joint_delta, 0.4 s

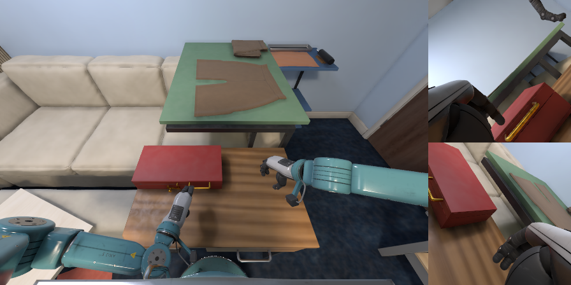R joints 65 64 -89 132 28 -56 59, 401 -194 852, 0 0 -100, 91 42 0, 40, tips 15 19 124, 21 74 125, 4 74 125. L joints 39 37 -107 115 -58 -82 102, 371 86 788, 65 -10 -75, -73 21 -65, 17, tips 15 -24 124, 15 -69 125, 6 -44 73. Torso joints 300. Base. Head 0 50. Camera 148 0 1351, 64 0 -77, 0 -100 0

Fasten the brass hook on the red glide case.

R500500500500500499500501t500500500i500500500m500500500 L595628451586555681447499t500500500i500500500m500500500
